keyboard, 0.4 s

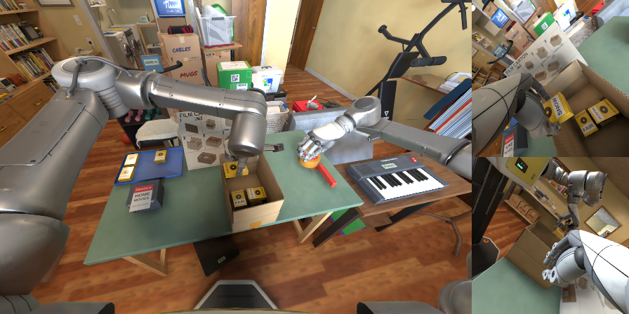R 271 434 418, -30 95 -3, -91 -30 -30, 10, tips 16 37 134, 25 63 135, 6 64 135, -11 64 131. L 2 422 359, -7 100 -7, 22 -5 -97, 31, tips 14 -20 134, 16 -87 136, 7 -49 68, -11 -46 60. Base. Head 0 46. Camera 1466, 0 72 70, 100 0 0

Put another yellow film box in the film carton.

L> d6 f75 w1 q1 x16
